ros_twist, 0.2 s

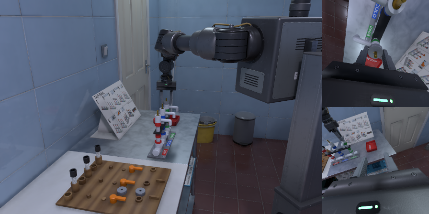R 604 -215 294, 66 67 -34, 71 -70 0, 48. L 656 241 224, 0 0 -100, 44 90 0, 40. Camera -646 788 682, 88 -35 -33, -37 -93 -1

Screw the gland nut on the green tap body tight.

right_twist: {linear: {x: 0.000, y: 0.000, z: 0.000}, angular: {x: 0.00, y: 0.00, z: 0.00}}
right_gripper: {position: 0.048}
left_twist: {linear: {x: -0.004, y: -0.002, z: -0.001}, angular: {x: 0.00, y: 0.00, z: -2.13}}
left_gripper: {position: 0.030}
